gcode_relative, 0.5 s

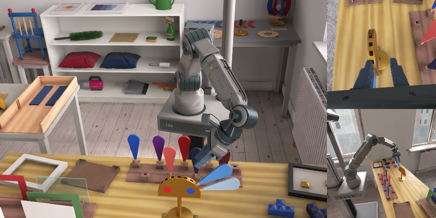R 596 173 246, 13 -60 -79, -98 -20 -1, 31. Base. Camera 1543 387 1025, -81 -28 -51, -31 95 -4

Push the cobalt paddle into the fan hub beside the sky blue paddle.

G91 G1 X-53.3 Y-108.8 Z2.8 A2.6 B0.6 C0.2 S31.0
